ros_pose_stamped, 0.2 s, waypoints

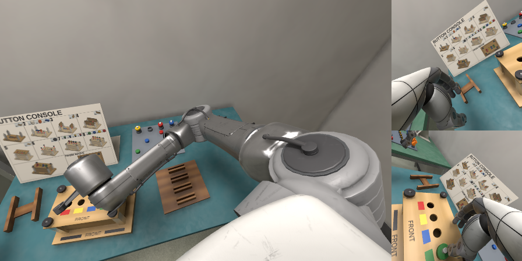R 520 73 957, -1 0 -100, 97 22 -1, 45, tips 14 20 135, 26 82 136, 6 82 135, -11 44 71. L 566 402 992, 0 0 -100, -97 26 0, 44, tips 14 -20 134, 25 -80 135, 6 -81 135, -10 -43 71. Base. Head -38 47. Camera 117 -46 1516, 53 -42 -73, -62 -79 0
right_pose: {position: {x: 0.5203, y: 0.0731, z: 0.9574}, orientation: {x: -0.624, y: -0.782, z: 0.003, w: 0.003}}
right_gripper: {position: 0.0454}
right_thumb: {thumb_x: 0.0135, thumb_y: 0.0202, thumb_z: 0.1347}
right_index: {index_x: 0.0260, index_y: 0.0818, index_z: 0.1356}
right_middle: {middle_x: 0.0064, middle_y: 0.0818, middle_z: 0.1355}
right_ring: {ring_x: -0.0106, ring_y: 0.0436, ring_z: 0.0711}
left_pose: {position: {x: 0.5660, y: 0.4020, z: 0.9917}, orientation: {x: 0.609, y: -0.794, z: 0.001, w: 0.002}}
left_gripper: {position: 0.0440}
left_thumb: {thumb_x: 0.0136, thumb_y: -0.0203, thumb_z: 0.1340}
left_index: {index_x: 0.0252, index_y: -0.0803, index_z: 0.1355}
left_middle: {middle_x: 0.0065, middle_y: -0.0808, middle_z: 0.1353}
left_ring: {ring_x: -0.0105, ring_y: -0.0434, ring_z: 0.0712}
base: {forward: 0.0000, left: 0.0000, turn_left: 0.000}
head: {pan: -0.665, tilt: 0.821}

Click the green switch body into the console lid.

right_pose: {position: {x: 0.5351, y: 0.0453, z: 0.9714}, orientation: {x: -0.630, y: -0.776, z: 0.000, w: 0.001}}
right_gripper: {position: 0.0568}
right_thumb: {thumb_x: 0.0126, thumb_y: 0.0137, thumb_z: 0.1345}
right_index: {index_x: 0.0259, index_y: 0.0863, index_z: 0.1352}
right_middle: {middle_x: 0.0064, middle_y: 0.0864, middle_z: 0.1355}
right_ring: {ring_x: -0.0106, ring_y: 0.0436, ring_z: 0.0712}
left_pose: {position: {x: 0.5663, y: 0.4022, z: 0.9920}, orientation: {x: 0.609, y: -0.794, z: 0.001, w: 0.002}}
left_thumb: {thumb_x: 0.0135, thumb_y: -0.0204, thumb_z: 0.1340}
left_middle: {middle_x: 0.0065, middle_y: -0.0807, middle_z: 0.1354}
left_ring: {ring_x: -0.0105, ring_y: -0.0434, ring_z: 0.0713}
head: {pan: -0.662, tilt: 0.821}
